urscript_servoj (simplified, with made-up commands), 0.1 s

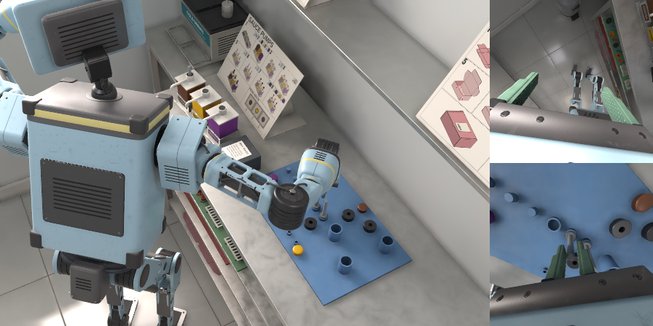R joints 114 117 -103 108 -94 76 -7, 225 -635 91, -1 0 -100, -2 -100 0, 20. L joints 137 53 -70 119 122 -115 75, 358 243 408, 0 0 -100, 0 -100 0, 110. Torso joints 417. Base. Camera -948 -633 1578, 64 14 -76, 22 -97 1
right: servoj([1.9900, 2.0401, -1.7997, 1.8899, -1.6450, 1.3347, -0.1228])
right: rq_move(209)
left: servoj([2.3992, 0.9221, -1.2158, 2.0683, 2.1325, -2.0047, 1.3161])
left: rq_move(0)
set_torso([0.417])
set_base([0.000, 0.000, 0.0000])

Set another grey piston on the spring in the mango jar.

right: rq_move(255)
set_base([0.000, 0.000, -0.0001])
